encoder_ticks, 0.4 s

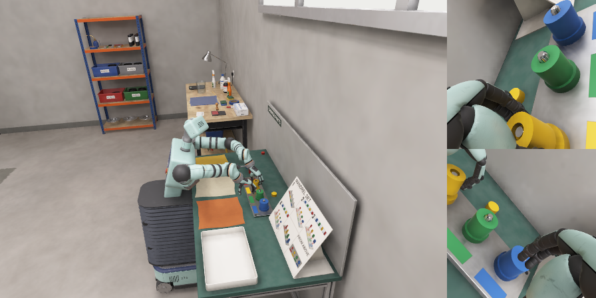R joints 52 132 -32 135 111 -45 51, 443 -340 131, 1 0 -100, 100 9 1, 64, tips 13 1 105, 18 78 105, 3 77 105. L joints 101 19 -62 85 83 -88 73, 539 -156 64, -1 -1 -100, -76 65 0, 33, tips 13 -15 104, 18 -61 105, 4 -61 105. Torso joints 124. Base. Camera 188 -1733 1131, 8 89 -45, 99 -12 -4
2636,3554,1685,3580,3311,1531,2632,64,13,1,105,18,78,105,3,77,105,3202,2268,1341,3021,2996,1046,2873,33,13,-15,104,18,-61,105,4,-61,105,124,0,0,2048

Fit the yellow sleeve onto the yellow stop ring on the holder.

2636,3554,1685,3580,3311,1531,2632,64,13,1,105,18,78,105,3,78,105,3189,2267,1335,3024,2980,1056,2873,18,14,-27,102,17,-53,104,4,-57,104,124,0,0,2048
